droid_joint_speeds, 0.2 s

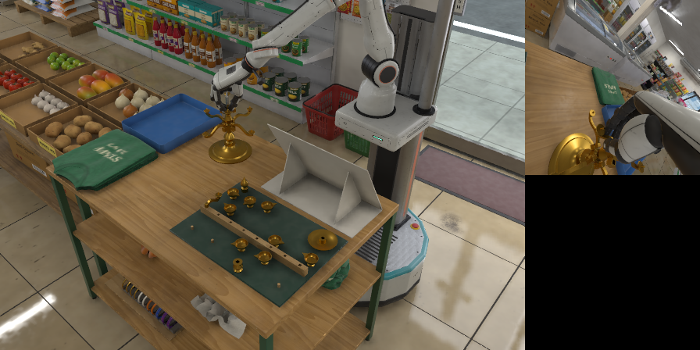R joints 28 11 112 -55 31 40, 559 -346 1063, -11 -19 -98, 73 -68 5, 2, tips 21 54 176, 34 77 178, 9 78 177, -14 61 79, -31 59 72. Torso joints 579. Base. Camera 1680 959 2041, -56 -56 -61, -70 71 -1

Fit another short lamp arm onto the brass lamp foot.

[0.04, 0.01, 0.04, 0.06, -0.11, 0.01, 1.00, 0.000, 0.000, 0.000, 0.000, 0.000, 0.000, 0.000, 0.000, 0.000, 0.000, 0.000, 0.000, 0.000, 0.000, 0.000, 0.000, 0.000, 0.000, 0.00]
